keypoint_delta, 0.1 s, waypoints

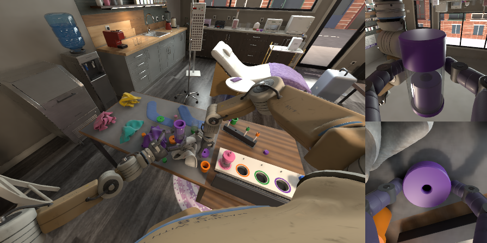R 139 655 385, 0 100 0, 73 0 68, 56, tips 0 -36 146, 0 37 147. L -11 432 346, 74 0 68, -68 0 74, 42, tips 0 27 145, 0 -31 146. Base. Head -22 46. Camera 1513, 1 71 70, 100 -1 0

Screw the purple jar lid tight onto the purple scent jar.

R500500500513500512487500488t500523494i500466490 L500498500510504489490503511t500472488i500543481 B500500500 E502500
